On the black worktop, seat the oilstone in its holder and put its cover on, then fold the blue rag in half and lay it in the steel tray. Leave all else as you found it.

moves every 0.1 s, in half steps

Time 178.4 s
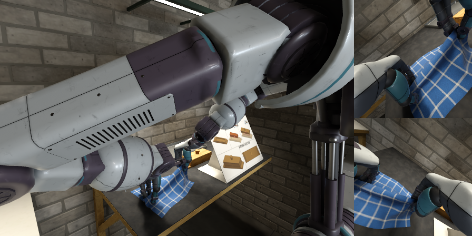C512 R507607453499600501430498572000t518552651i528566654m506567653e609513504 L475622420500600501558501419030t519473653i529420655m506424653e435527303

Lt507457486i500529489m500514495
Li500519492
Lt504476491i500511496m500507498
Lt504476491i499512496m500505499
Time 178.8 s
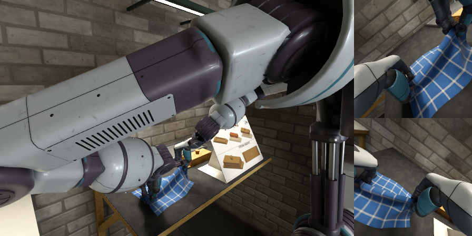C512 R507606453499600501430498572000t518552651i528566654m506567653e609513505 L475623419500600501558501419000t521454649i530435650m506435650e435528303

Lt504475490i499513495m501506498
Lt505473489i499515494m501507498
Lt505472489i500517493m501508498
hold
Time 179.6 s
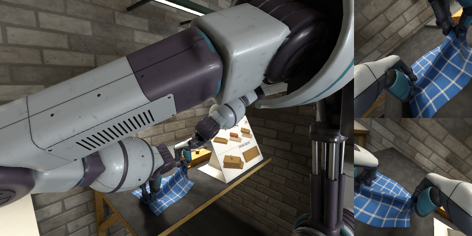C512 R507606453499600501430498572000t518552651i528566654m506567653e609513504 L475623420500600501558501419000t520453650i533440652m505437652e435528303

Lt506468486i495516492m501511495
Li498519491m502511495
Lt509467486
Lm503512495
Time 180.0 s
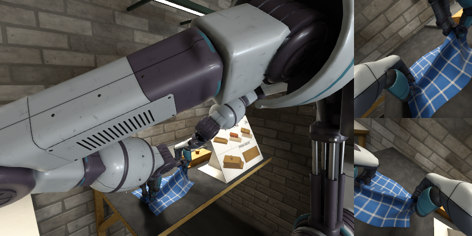C512 R507606453499600501430498572000t518552651i528566654m506567653e609513504 L475623420499600502558502419000t518453651i528438653m505437653e435528304

Li500520490
L495512496t508466485
L496504498
L497490500
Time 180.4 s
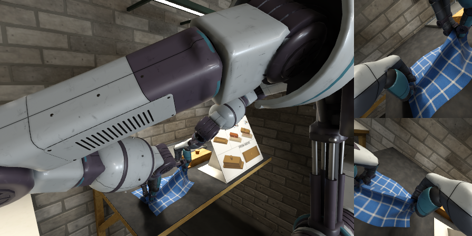C512 R507607453499600501430498572000t518552651i528566654m506567653e609513504 L475622420499600501558502419000t520453651i531439653m509437654e435528303

L496474498m499514493e494480495
L495454496i497520490e490468493
L495440494
L495444494
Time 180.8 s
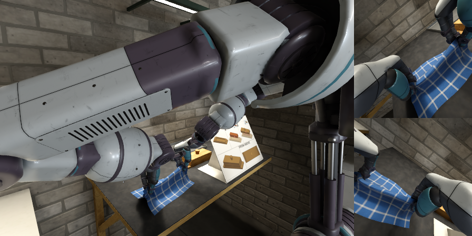C512 R507606453499600501430498572000t518552651i528566654m506567653e609513505 L474612419499600502558502419000t520453652i531439653m512436655e433522301

L496458495t506465484
L498476497
hold
L500500500
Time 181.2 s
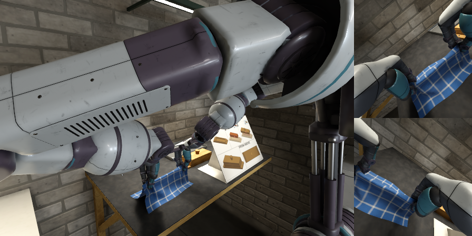C512 R507606453499600501430498572000t518552651i528566654m506567653e609513505 L473607419499600502558502419000t520453652i531439653m512436655e432519300

hold
hold
R502480503 L501478504
R503456510e512468509 L503454510
R505432529e524446515 L505430529
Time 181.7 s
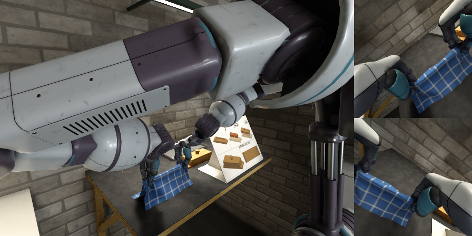C512 R507602454499600501430498572000t518552651i528566654m506567653e610510506 L473603420499600502558502419000t520453652i531439653m511436655e432518300

R508424547e536438518 L507424545i497520490
R507428565e547438519 L506426564
R502434576e550440517 L504434578
R500442586e551444511 L501442587
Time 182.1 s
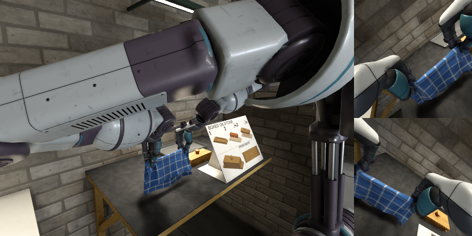C512 R508587466499600501430498572000t518552651i528566654m506567653e619497509 L475587432499600502558502419000t519454652i530439653m511436655e430518310

R500450590e552450509 L499450591
R500458596500502500500e549458505 L498458594500502500500
R502468596e548466504 L501468597
R506476598e547472502 L505476602
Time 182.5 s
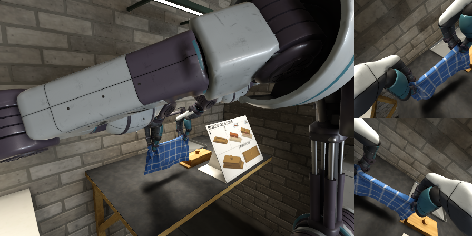C512 R508577485499600501431498572000t518552651i528566654m506567653e629488510 L474578452499600501558502418000t519454652i530439653m511436655e429522329

R512484602e548478501 L512484602e508518604
R522492601498502501500e550484500 L519492601e513518603
R528494599e550488497 L526496601501502502500e520518603
R537502595e552494496 L534504597e526522601
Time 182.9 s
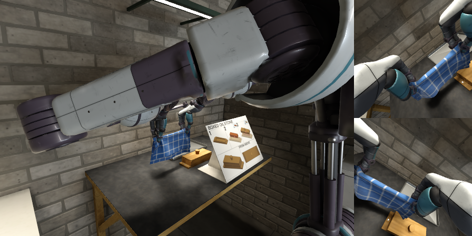C512 R512575507499600501431499573000t518552651i528566654m506567653e639484510 L478576473499600501557501418000t519454652i530439653m511436655e431526351

R543508593e554496495 L541506594e532522599
R549512591501502502500e552500493 L548512589e537524595
R554514587e552500493 L552514589e542522591
R560518583e553502490 L558520584e545522589
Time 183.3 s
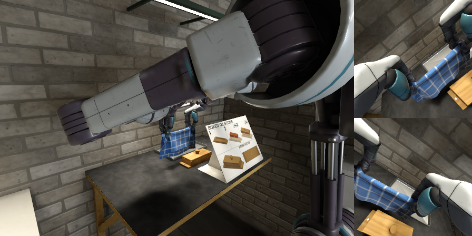C512 R522577526499600501432498573000t518552651i528566654m506567653e650483509 L487578493499600501557501418000t519454652i530439653m511436655e439530372

R562522578e550504490 L562524578e550522585
R565524576e547506489 L565526576e552522581
R566528573e546506488 L566528573e555520576
R566536568e542510489 L566536568e556522571
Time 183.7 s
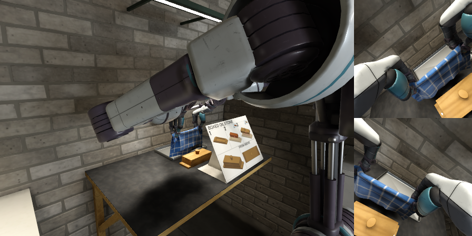C512 R536582542499600501432498573000t518552651i528566654m506567653e660484507 L501583509499600501557501418000t519454652i530439653m511436655e450535390

R563538560e536512491 L563540560e556522561
R548540544 L547542542
R529534525 L528536524
R512520509 L512522509
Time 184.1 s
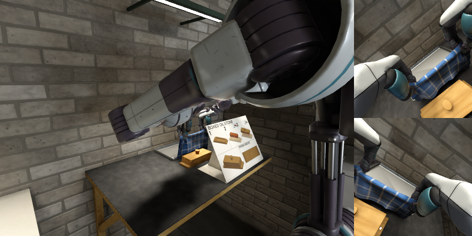C512 R546590552498600501432498573000t518552651i528566654m506567653e666487505 L511591519499600501557502418000t519454652i530439653m511436655e460539400

hold
hold
hold
hold
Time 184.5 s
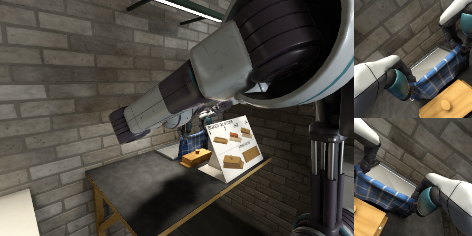C512 R546591552498600501432498573000t518552651i528566654m506567653e666487505 L512592519499600501557502418000t519454652i530439653m511436655e460539400

L500502500
R501500502
hold
hold
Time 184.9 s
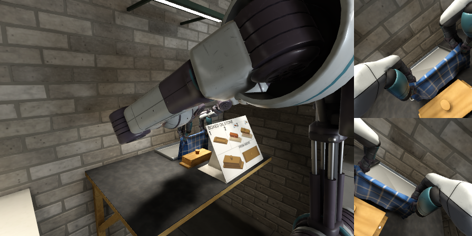C512 R546591552498600501432498573000t518552651i528566654m506567653e666488505 L512592519499600502557502418000t519454652i530439653m511436655e460539400

hold
hold
hold
hold
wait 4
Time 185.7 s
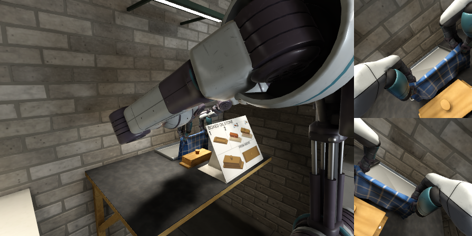C512 R546591552498600501432498573000t518552651i528566654m506567653e666488505 L512592519499600502557502418000t519454652i530439653m511436655e460539400

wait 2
R500502503 L500502503
R495514514 L495512514
R489526526 L489526526
R481538532 L480538533
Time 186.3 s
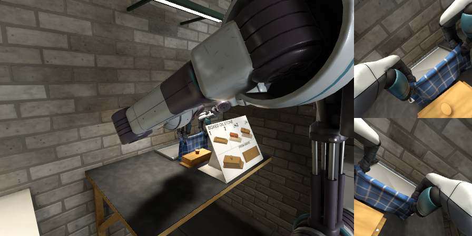C512 R545595556499600501432498573000t518552651i528566654m506567653e663489506 L510595522499600501557502418000t519454652i530439653m511436655e462540401

R474540535 L473542533
R470540533e448516511 L470540533e509502508
R469538531 L469538531
R470534530 L467534530
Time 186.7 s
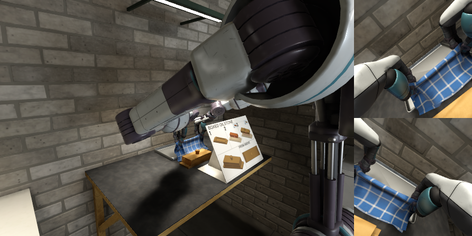C512 R539603563499600501432498573000t518552651i528566654m506567653e653493508 L504604529499600501557501418000t519454652i530439653m511436655e464541404

R473534531 L471534527
R473532531 L472532529
R471528532 L471530532
R470528533 L470528533
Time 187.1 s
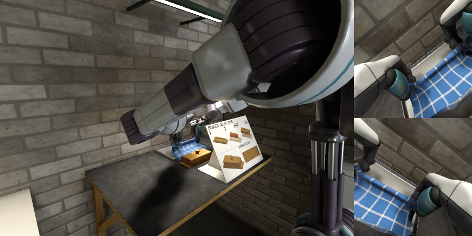C512 R533609569499600501432498573000t518552651i528566654m506567653e644497509 L498610536499600501557501418000t519454652i530439653m511436655e467542406

R470528533e447514503 L469526531e513496518
R471524532 L470524530
R475516529 L472520526
R478518527 L473518523
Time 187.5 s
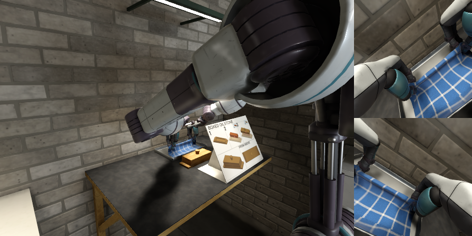C512 R527614575499600501432499573000t518552651i528566654m506567653e633500509 L492615542499600501557501418000t519454652i530439653m511436655e471542410

R478516527 L475514524
R479516529 L474512525
R477514530 L471514525
R479514529 L473514523
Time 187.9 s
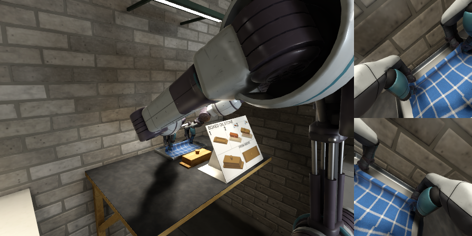C512 R522617581499600501432498573000t518552651i528566654m506567653e624504508 L487618547499600501557502418000t519454652i530439653m511436655e474541413

R483512523e464512495 L477512520
R491508514 L486506511
hold
hold
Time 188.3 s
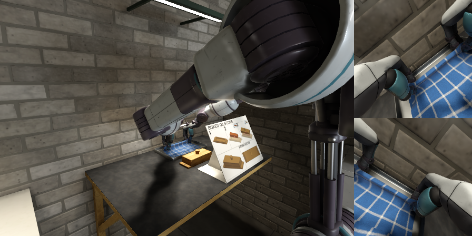C512 R520619584499600501432498573000t518552651i528566654m506567653e619506508 L485619550499600502557502418000t519454652i530439653m511436655e477541415

hold
R503498500t507531485m501489495
R501498502t506520491i501487494m500496497 L496500498t505476490i499510494m495507495
Rt504497499i502504499m500508500 L496498498t503497498i500491500m496493499
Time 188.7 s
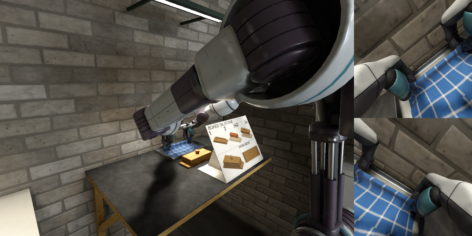C512 R520619584498600501432498573000t519552651i529567654m506567653e619506508 L484619550499600502557502418000t519453652i530438653m508436655e476541415

R503498500t503481502i501516501m500517501 Lt502513502i499480502m497483500
R503496500t503478503i500518501m500517501 L500498497t503517502i499477502m499483500
R500492500t501480503i500516501 L502494499t501518502i499482501m498483500
R499482498t500492501i500506500m500504500 L502482499t500507500i500493500m499493500
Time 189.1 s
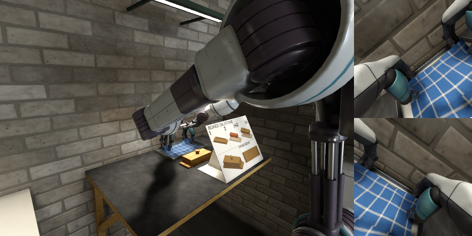C512 R520617584499600501432498573034t522531653i530585654m506585654e620506508 L484618549499600502557502418033t522469653i529415654m506416654e476541415

R502468499t500499500i500501500 L500466500t500501500i500499500e484480499
R502450499m500499500 L502450499
R503440498 L502440496i500501500
R507438490i500499500e529456508 L508438491
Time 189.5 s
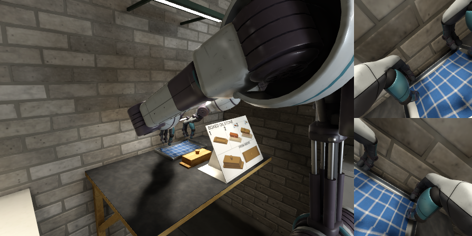C512 R521607583499600502432498573033t522532653i530585654m506584654e624500509 L485607549498600502557503418033t522468653i529415655m506415654e472537414

R514434485e537450509 L513434488
R523420477e553442507 L523422477
R530414467e566440505 L531414469
R535412463e568442501 L535412463
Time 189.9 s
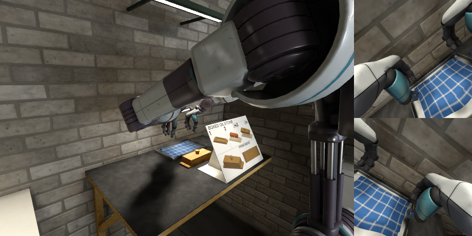C512 R525590578498600502432497573032t522532653i530584654m506584654e634488510 L490591544498600502557503418033t522468653i529415655m506415654e466532411

R533422465e562450498 L533424465
R525440473 L525440473
R516462481 L516460485
R507482492 L508482494
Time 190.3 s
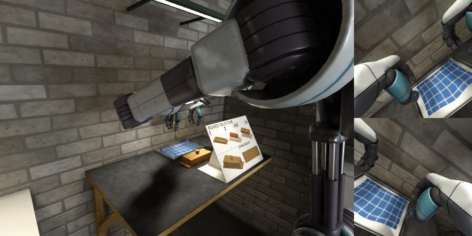C512 R530579573498600502432497573032t522532653i530584654m506584654e645480510 L494580538498600502557503418033t522468653i529415655m506415654e461529409

hold
hold
R500500500
hold
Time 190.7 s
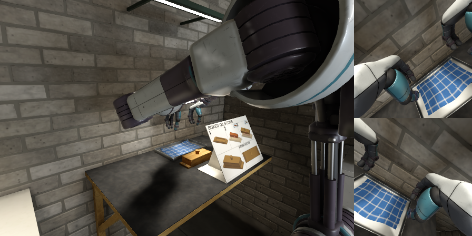C512 R530579573499600501432498573032t522532653i530584654m506584654e646480510 L494579538499600502557502418033t522468653i529415655m506415654e461529409

hold
R500500500 L500500500
R500500500 L500500500
L500498500
hold
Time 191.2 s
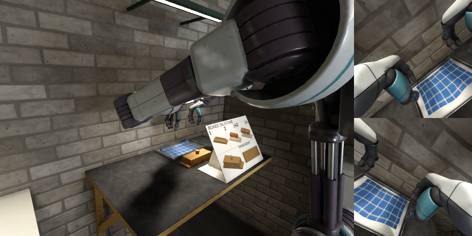C512 R530579573499600501432498573032t522532653i530584654m506584654e646480510 L495579538499600502557502418033t522468653i529415655m506415654e461529409

hold
hold
hold
hold
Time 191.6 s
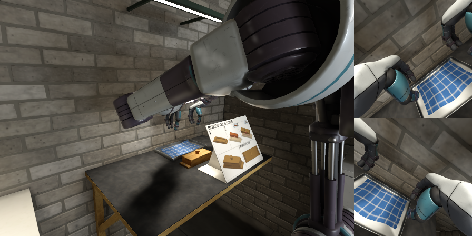C512 R530579573499600501432498573032t522532653i530584654m506584654e646480510 L495579538499600502557502418033t522468653i529415655m506415654e461528409

hold
hold
hold
hold
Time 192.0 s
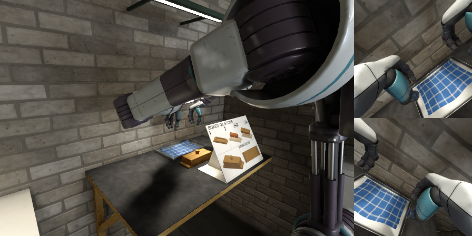C512 R530579573499600501432498573032t522532653i530584654m506584654e646480510 L495579538499600502557502418033t522468653i529415655m506415654e461529409

done
